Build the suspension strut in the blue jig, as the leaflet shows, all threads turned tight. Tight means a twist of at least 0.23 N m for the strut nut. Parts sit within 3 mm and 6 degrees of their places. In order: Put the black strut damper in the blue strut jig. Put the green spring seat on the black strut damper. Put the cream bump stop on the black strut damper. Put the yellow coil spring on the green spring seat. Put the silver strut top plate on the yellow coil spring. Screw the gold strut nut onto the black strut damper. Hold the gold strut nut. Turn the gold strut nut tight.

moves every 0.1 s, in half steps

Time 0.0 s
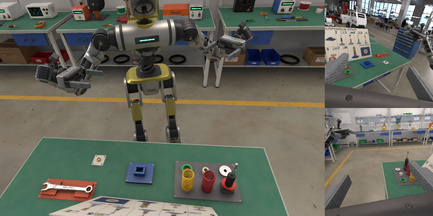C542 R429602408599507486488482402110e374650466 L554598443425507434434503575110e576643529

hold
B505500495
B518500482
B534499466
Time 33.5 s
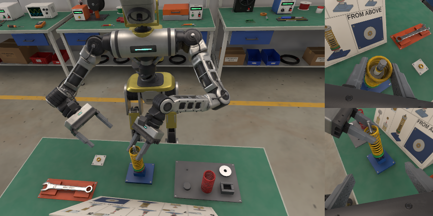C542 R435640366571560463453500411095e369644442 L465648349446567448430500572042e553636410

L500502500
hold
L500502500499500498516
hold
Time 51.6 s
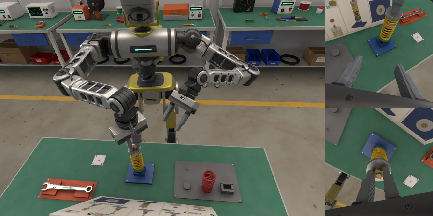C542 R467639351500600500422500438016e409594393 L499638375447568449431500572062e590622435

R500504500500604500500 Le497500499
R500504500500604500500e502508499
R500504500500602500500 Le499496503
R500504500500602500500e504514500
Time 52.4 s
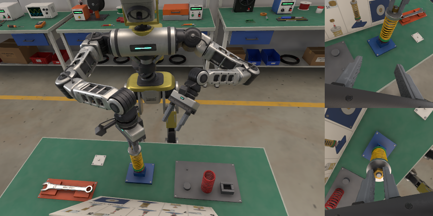C542 R467639351500600500434500576016e410597393 L499638375447568449431500572062e590621435

R500504500500602500500
R500504500500602500500
R500504500500604500500
R500504500500596500500
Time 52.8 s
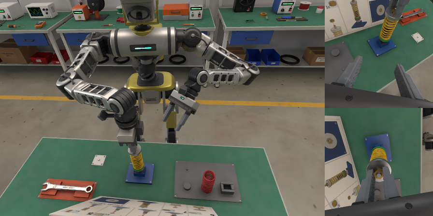C542 R467639351500600500514500599016e411599393 L499638375447568449431500572062e590621435

R500504500500560500500
R500504500500522500500
hold
hold
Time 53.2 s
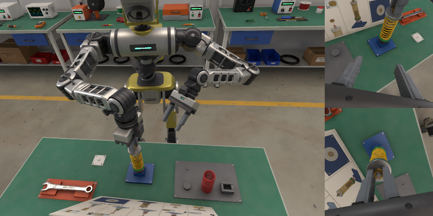C542 R467639351500600500532500595016e411599393 L499638375447568449431500572062e590621435

R500504500500500500511
hold
hold
hold
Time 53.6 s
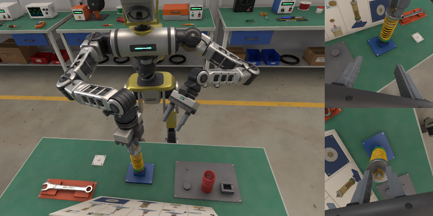C542 R467640351500600500532500595027e411599393 L499638375447568450431500572062e590621435

R500498500500492500500
R500500500500464500500
R500500500500432500500
R500500500500408500500
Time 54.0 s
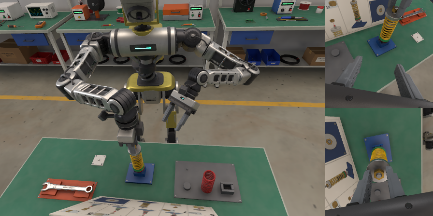C542 R467639351500600500498500600027e410599393 L499638375447568449431500572062e590621435

R500498500500394500500
R500498500500388500500
R500500500500386500500
R500500500500388500500
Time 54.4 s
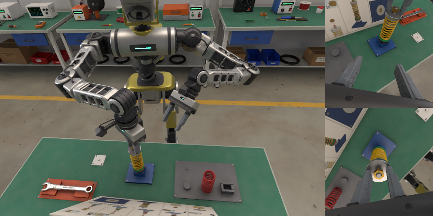C542 R467639351500600500432500573027e410597393 L499638375447568449431500572062e590621435

R500500500500388500500
R500500500500388500500
R500500500500386500500
R500500500500386500500
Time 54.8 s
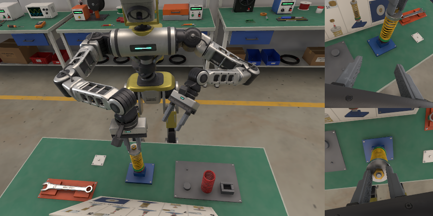C542 R467639351500600500401500488027e410596393 L499638375447568450431500572062e590621435

R500500500502388499500
R500500500502388499500
R502500499499388498500
R500498500499388498500
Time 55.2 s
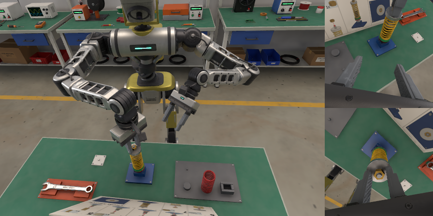C542 R467639351500600500442500418027e410594393 L499638375447568450431500572062e590621435

R500498500500386500500
R500500500500386500500
R500500500500388500500
R500500500500388500500
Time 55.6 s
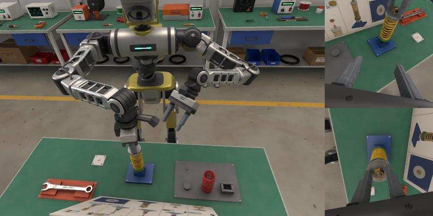C542 R467639351500600500522500402027e409593393 L499638375447568450431500572062e590621435

R500500500500388500500
R500500500500388500500
R500500500502388499500
R500500500502386499500
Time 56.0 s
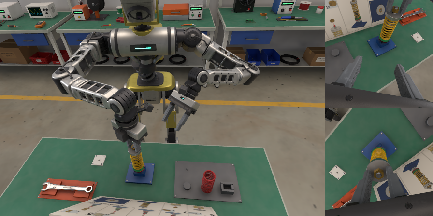C542 R467639351500600500581500442027e409592393 L499638375447568449431500572062e590621435

R500500500500388500500
R500500500500400500500
R500500500500416500500
R500500500500448500500
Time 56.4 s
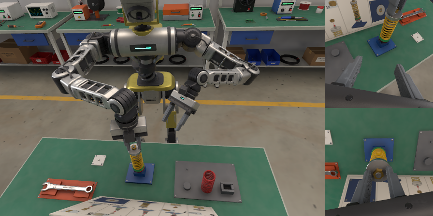C542 R467639351500600500599500517027e409592393 L499638375447568450431500572062e590621435

hold
hold
R500500500500500500473
hold
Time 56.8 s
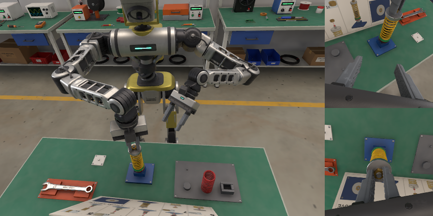C542 R467639351500600500598500521016e409592393 L499638375447568450431500572062e590621435

hold
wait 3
R500500500500536500500
R500500500500574500500
R500500500500596500500
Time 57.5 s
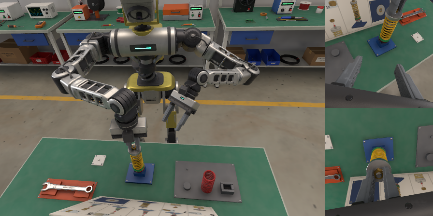C542 R467639351500600500600500503016e409592393 L499638375447568450431500572062e590621435

R500500500500606500500e502508499
R500500500500612500500
R500500500500612500500
R500500500500612500500
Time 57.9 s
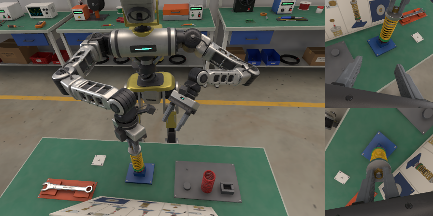C542 R467639351500600500572500431016e409593393 L499638375447568450431500572062e590622435

R500500500501614502500
R500500500501614502500
R500500500500612500500
R500500500500612500500
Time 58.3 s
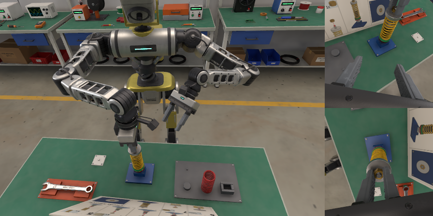C542 R467639351500600501497501400016e409594393 L499638375447568450431500572062e590622435

R500500500500612500500
R500500500501612502500e504508500
R500500500501614502500
R500500500500614500500
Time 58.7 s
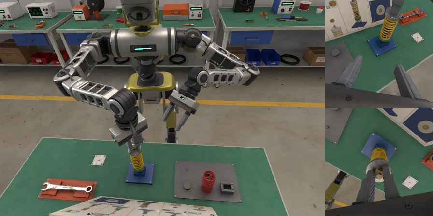C542 R467639351500600501424500435016e410595393 L499638375447568450431500572062e590622435

R500500500498612501500
R500500500500612500500
R500500500500612500500
R500500500501614502500
